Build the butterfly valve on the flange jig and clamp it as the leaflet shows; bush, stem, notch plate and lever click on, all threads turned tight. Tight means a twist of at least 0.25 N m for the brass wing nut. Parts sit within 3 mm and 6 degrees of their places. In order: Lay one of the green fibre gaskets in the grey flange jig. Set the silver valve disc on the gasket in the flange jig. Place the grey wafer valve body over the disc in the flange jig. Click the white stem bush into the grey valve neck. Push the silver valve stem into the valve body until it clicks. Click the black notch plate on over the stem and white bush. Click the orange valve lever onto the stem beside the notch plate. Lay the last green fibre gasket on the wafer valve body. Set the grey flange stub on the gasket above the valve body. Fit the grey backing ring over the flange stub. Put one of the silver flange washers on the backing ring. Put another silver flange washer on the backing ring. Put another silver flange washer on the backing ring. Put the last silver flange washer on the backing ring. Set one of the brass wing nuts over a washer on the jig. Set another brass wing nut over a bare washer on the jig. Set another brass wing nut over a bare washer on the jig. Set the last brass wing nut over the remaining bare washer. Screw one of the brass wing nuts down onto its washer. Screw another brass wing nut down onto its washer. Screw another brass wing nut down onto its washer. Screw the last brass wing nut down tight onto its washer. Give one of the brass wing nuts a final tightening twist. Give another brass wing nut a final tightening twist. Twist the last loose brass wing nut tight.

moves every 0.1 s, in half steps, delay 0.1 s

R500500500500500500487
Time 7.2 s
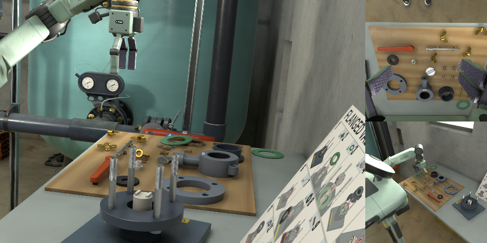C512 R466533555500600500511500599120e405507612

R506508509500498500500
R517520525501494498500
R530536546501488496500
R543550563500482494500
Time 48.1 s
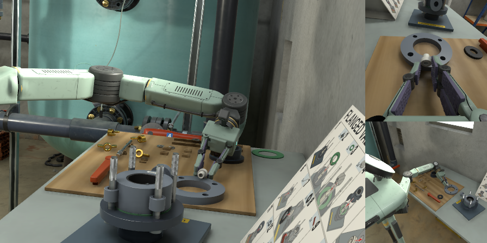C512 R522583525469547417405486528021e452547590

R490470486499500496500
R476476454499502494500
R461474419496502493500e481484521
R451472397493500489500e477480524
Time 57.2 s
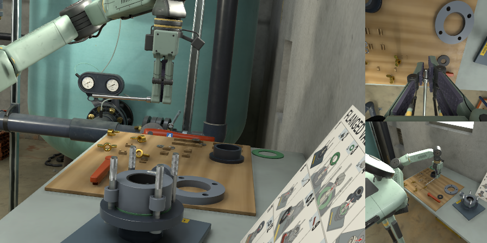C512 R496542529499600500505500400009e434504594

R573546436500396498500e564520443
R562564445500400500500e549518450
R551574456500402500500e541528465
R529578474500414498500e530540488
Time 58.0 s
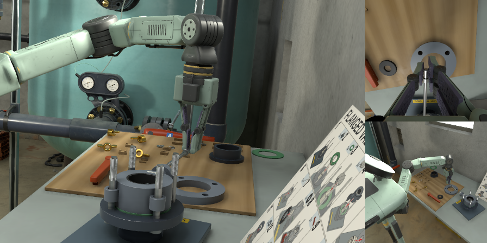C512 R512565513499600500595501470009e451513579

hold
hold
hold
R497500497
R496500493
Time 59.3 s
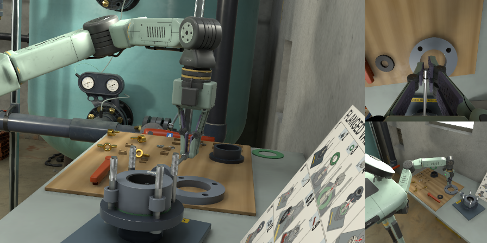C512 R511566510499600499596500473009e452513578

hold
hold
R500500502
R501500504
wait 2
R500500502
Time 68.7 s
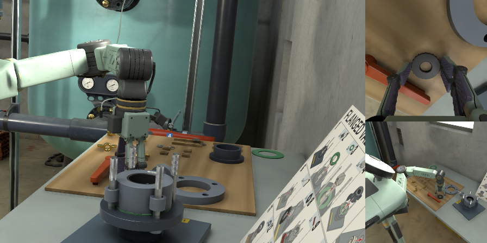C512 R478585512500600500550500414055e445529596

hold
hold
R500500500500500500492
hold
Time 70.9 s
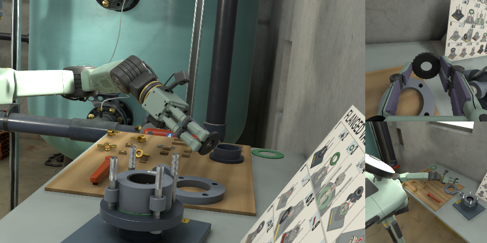C512 R519558496570538439442480421054e431551610

R517502494492526469500e490468509
R509502494494520477500
R511504493497520478500
R514502497497518478500e519374470
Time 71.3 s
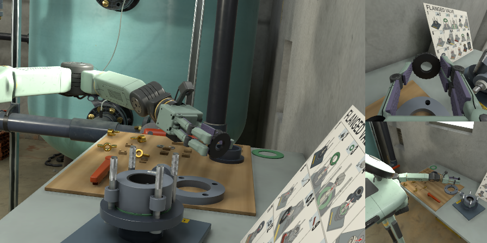C512 R523558494560517422421495438054e429545611

R512496499494524477500e527394458
R508494500489538474500e540438453
R500496502487550474500e550476452
R487500507489564480500
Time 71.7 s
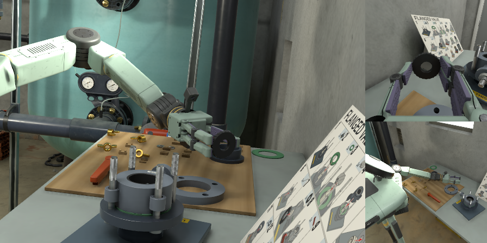C512 R526558494546504411411508455054e434523603

R474504511493572487500
R452516508500570502500
R436528502505562513500
R426540484506548517500
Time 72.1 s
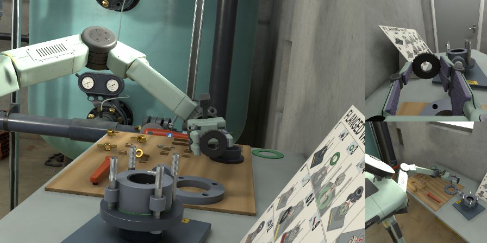C512 R521559496499497400401514501054e447523591

R427550463507534519500
R435542438506520515500
R452522423502510508500
R471508433500504502500
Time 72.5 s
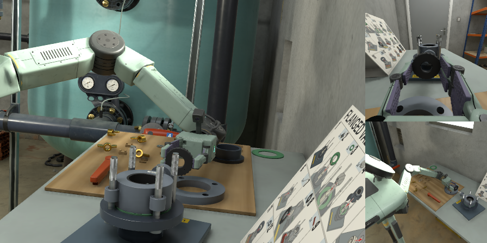C512 R506569488473500404404501527054e453525584

R484502452
R494500477
hold
R500498500
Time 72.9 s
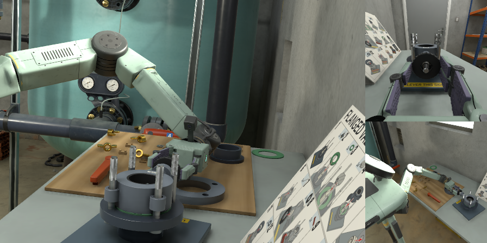C512 R501570478471500404404500529054e455525581

hold
hold
hold
R500500498
R499502494
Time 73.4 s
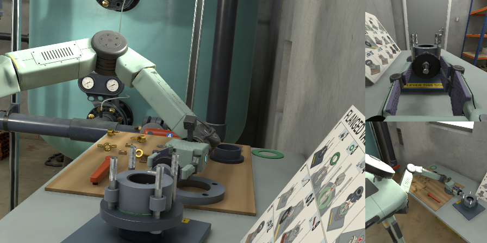C512 R501569478471500404404500529054e455525581

R497502488
R497500488
R497500488
R497500488
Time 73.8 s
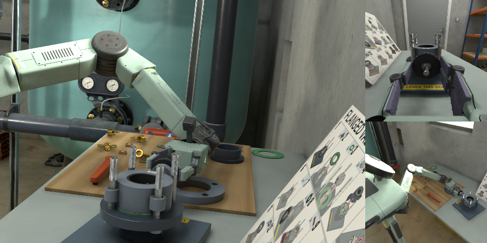C512 R501570476471500404404500529054e455525581

R497500488
R495500489
R496500491
R496500491
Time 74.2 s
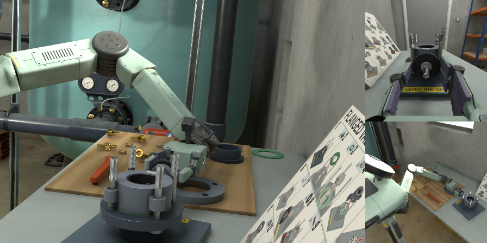C512 R500570474471500404404500529054e456525580

hold
R499500494
R500500498
R500500502
R499500504
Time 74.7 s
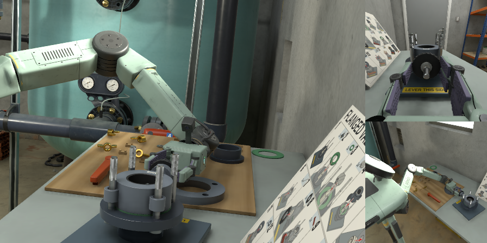C512 R500570473471500404404500529054e456525580

hold
R501502504
hold
hold
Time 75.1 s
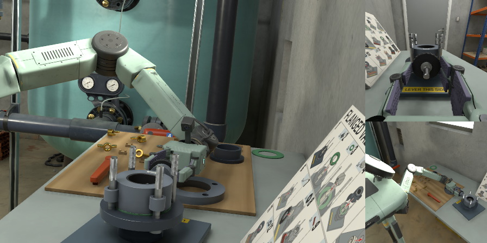C512 R500570474471500404404500529054e455525580

hold
R500500502502500500511
hold
hold
R500500500
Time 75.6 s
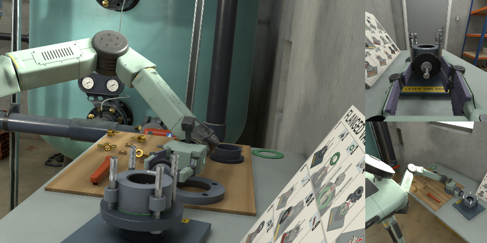C512 R500570474471500404404500529058e455525580

R501500504
R508498523
R513494544
R515484552
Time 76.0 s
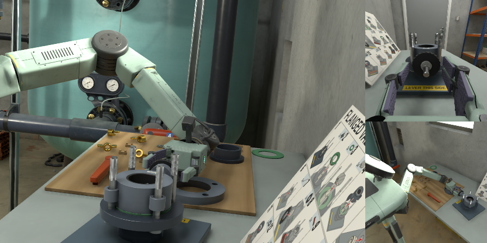C512 R501570476471500404404500529065e455525581

R517470543498498500500
R519446520491490504500
R527424501482480509478
R541406492469464518500
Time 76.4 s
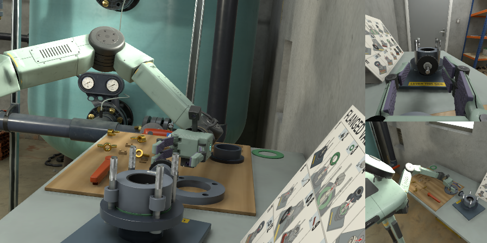C512 R505563485474498403403499526065e452522584

R554404493461450526500
R555414497459444535500
R548430502460446539500
R543448508459448543500
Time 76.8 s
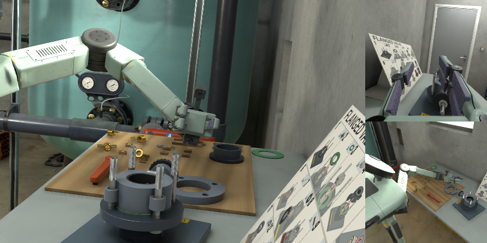C512 R515543483509472404401484496046e445525594

R540466513460450545500
R534482514464458544500
R526494514469466541500
R520502514471468540500
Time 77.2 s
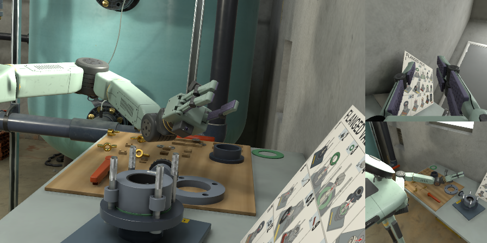C512 R524535485551457426418450472043e440547603

R518512514472466544500
R518518516473464548500
R515522519477462555500
R509526520479460563500
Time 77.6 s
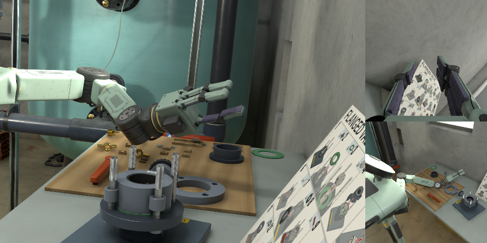C512 R528536488579465450446422469043e442549601

R498530525484462566500
R487530530487466569500
R472530536488474573500
R455530542489478577500
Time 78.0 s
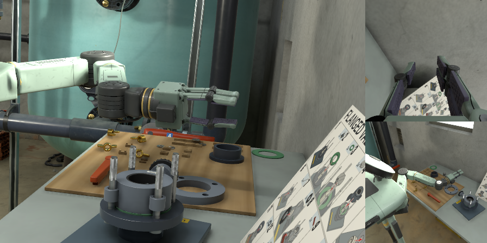C512 R527543495597510479504404473043e445532596

R438530551493484578500
R423530554493490580500
R406528563496492582500
R395524568498494581500
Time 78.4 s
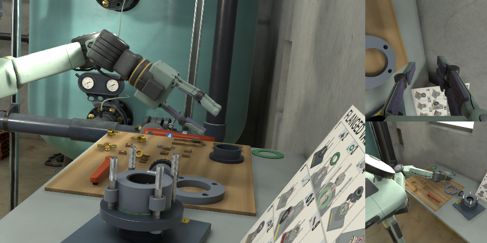C512 R513549506578561486558421481043e437523601

R391518569501496578500
R388514572503496578500e468490520
R385512574508496572500e459472519
R387512576510494565500e457470517
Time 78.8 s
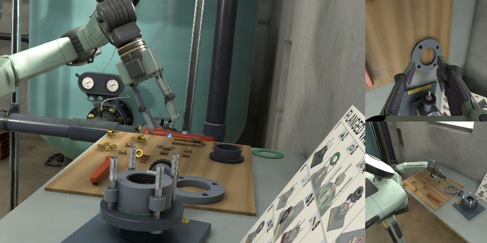C512 R492552519541590488589457483043e431522605

R399516573513490552500e459484519
R416524567514490538500e460498522
R442538550510492522500e468510520
R468554529507494513500e484520517
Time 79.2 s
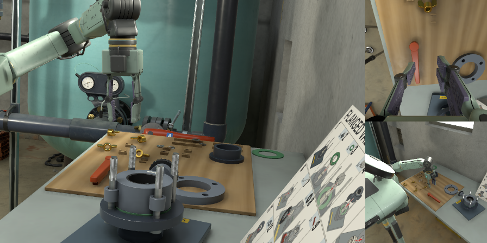C512 R470556534506600497599494486043e421519610

R489576513e495532514
R497584505e499538513
R500572500e501534510
R500546500e501522506
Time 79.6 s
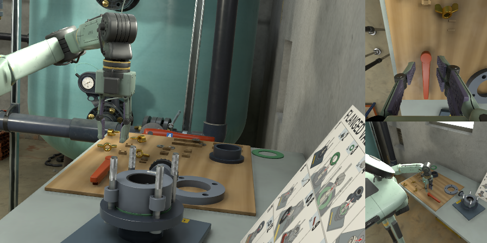C512 R466570538500600500599500488043e419525613

R500522500e500510502
R500506500
hold
hold
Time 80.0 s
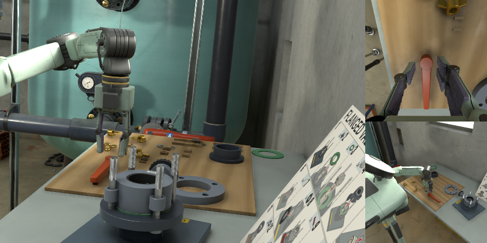C512 R466576538500600500599500488043e419528614

hold
R500516502500498500500
R500530502
R500532502
R500524500
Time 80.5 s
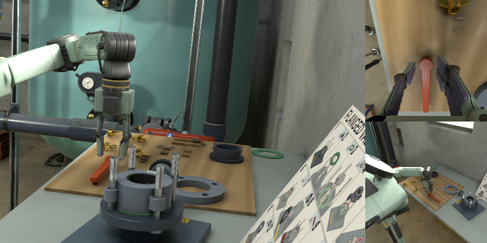C512 R466580538500600500599500489043e419530614

R500514500
R500504500
hold
R500500500500500500477
hold
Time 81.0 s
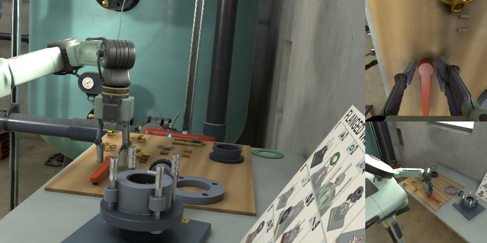C512 R466583538500600500599500489043e420531615

hold
hold
hold
hold
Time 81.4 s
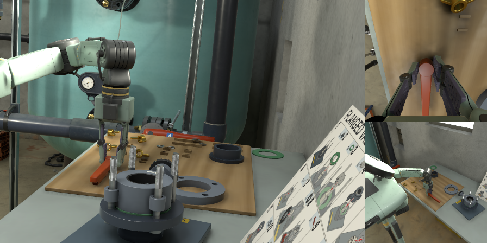C512 R466583538500600500599500489029e420532615

hold
hold
hold
hold
R500480500
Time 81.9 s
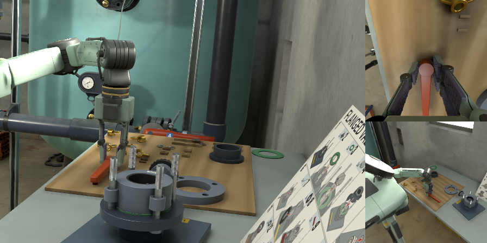C512 R466583538500600500599500489028e420532615

R500460500e497476497
R500444500e497468495
R500436500e497468495
R500446500e497476497
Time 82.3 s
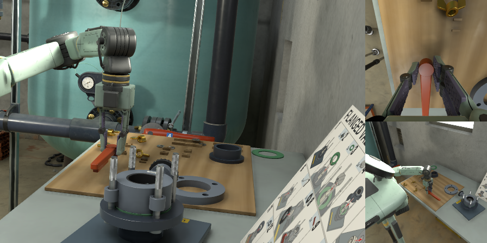C512 R466574538500600500599500489028e419527614

R500466498e499482496
R500484500
hold
hold
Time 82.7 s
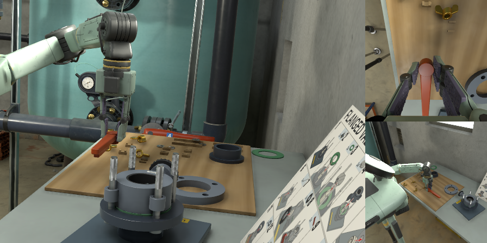C512 R466567538500600500599500489028e419523613

hold
B500501500
B501505500
B502511500
R500500500498500500500 B504517500
B505522501
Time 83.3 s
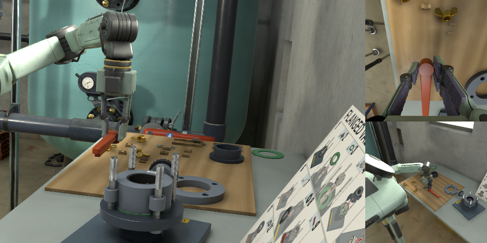C512 R467567540500600501599500489028e420523615

B506527501
B506531500
B507535500
B508538500
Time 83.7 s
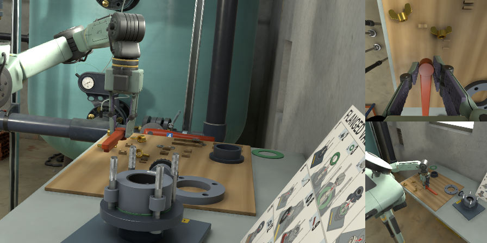C512 R470568550500600500599500489028e423523626

B509541500
B509542500
B509543501
B509542501
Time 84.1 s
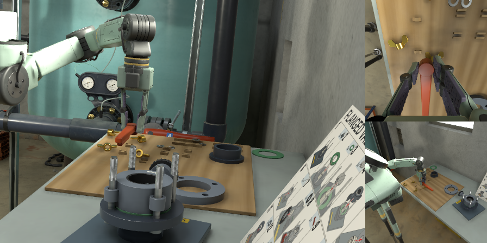C512 R477568569500600500599500489028e430523647

B509541500
B509541500
B508539500
B507536501
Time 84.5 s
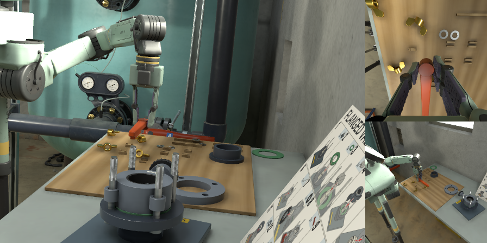C512 R482568585500600500599500489028e434523660

B507533501
B506529500
B505524500
B504519500
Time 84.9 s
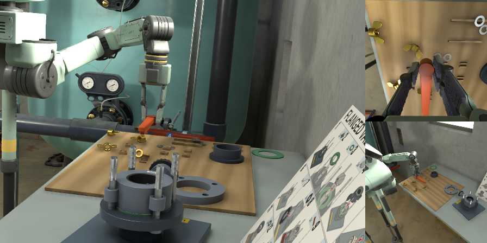C512 R486568599500600500599500489028e439524674

B503513500
B501508500
hold
hold
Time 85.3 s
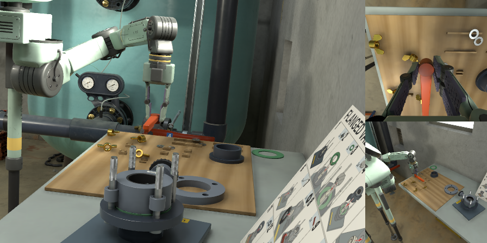C512 R488568605500600500599500489028e440524680

hold
hold
hold
R512492483496496493500
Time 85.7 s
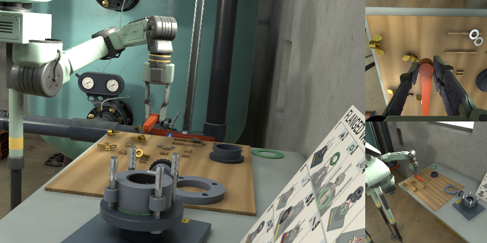C512 R488568605500600500599500489028e440523680

R530482462490494484500
R548470436485490475500
R561460416479484466500e531484478
R569454406474482461500e531482476
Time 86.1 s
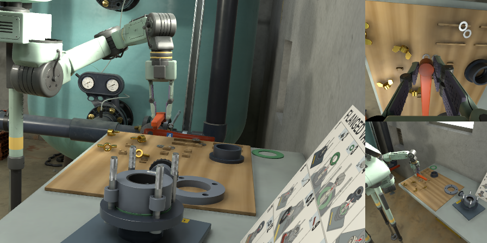C512 R494564597511599494599489494028e444523678

R572452401471482458500e531488478
R572450401468482456500e533490475
R572448399465480453500
R571448398465480453500
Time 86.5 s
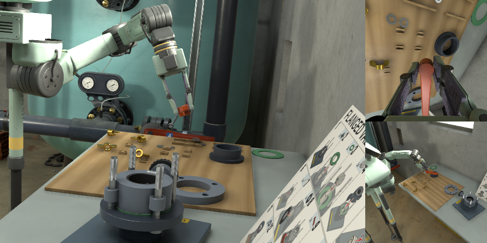C512 R509554577540589479592462512028e452519672

R571452396465482453500
R568458394465482451500
R564464393464482449500
R558468388465486443500
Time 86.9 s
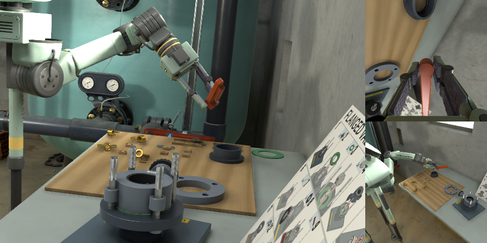C512 R524545555570564469571440537028e462517662

R551472390465492437500e578538416
R533478401465502435500e567562431
R516484416467512434500e554588451
R502490434472526437500e531604484
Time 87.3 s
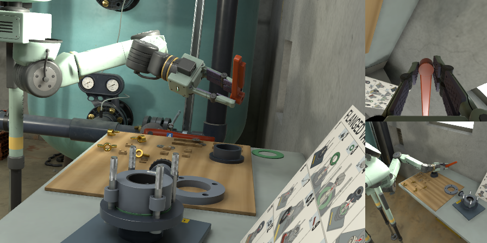C512 R535539532591520463539428557028e478524646

R490494445477538440500e510608508
R478498454482550445500
R470502462492558451500
R466508470503558462500e470580545
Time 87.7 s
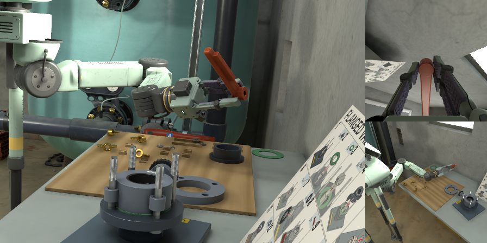C512 R533537519577474441523426563028e481546645

R465512476512554472500e471570532
R466514478515548478500e473586517
R471522483516536483500e478588503
R477526483515526488500e487556499
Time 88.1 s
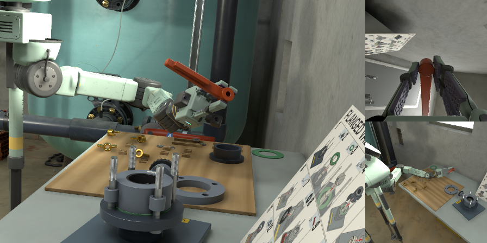C512 R525539513537464414528416547028e475567651

R480524485515520488500e504480501
R477522483515520488500e517410504
R473524482516522490500
R467536475521530484500
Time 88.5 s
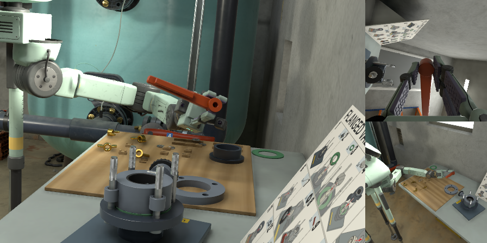C512 R521543510522471407526410534028e476561652

R463552468527538475500
R460566463530542470500
R460580454527542468500
R462584446521538470500
